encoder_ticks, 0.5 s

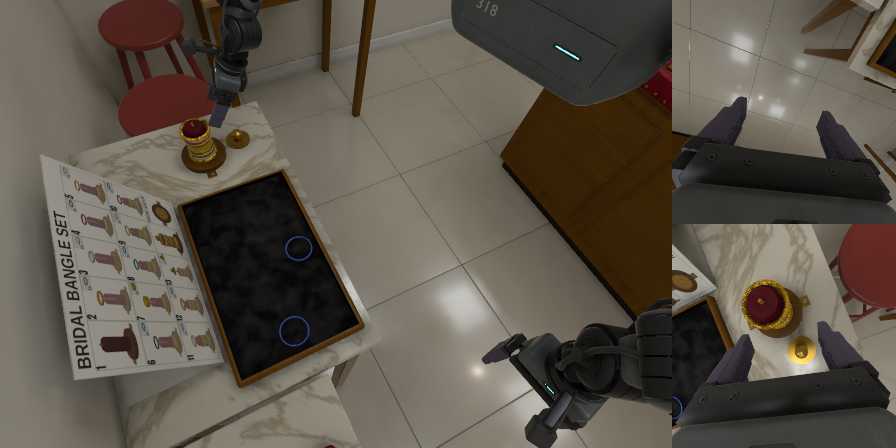R joints 26 93 -72 115 -22 -31 -53, 357 -525 138, 42 -19 -89, -50 -86 -5, 85. L joints 85 68 -100 122 -75 -10 -45, 376 326 228, 3 -4 -100, -12 -99 3, 94. Torso joints 633. Base. Camera 643 169 829, -37 -33 -87, -73 68 5
2348,3109,1226,3352,1800,1697,1448,85,3012,2827,909,3431,1190,1940,1535,94,633,0,0,2048

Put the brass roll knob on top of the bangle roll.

2393,3049,1285,3259,1494,1854,1628,85,3012,2827,909,3431,1190,1940,1535,94,633,0,0,2048
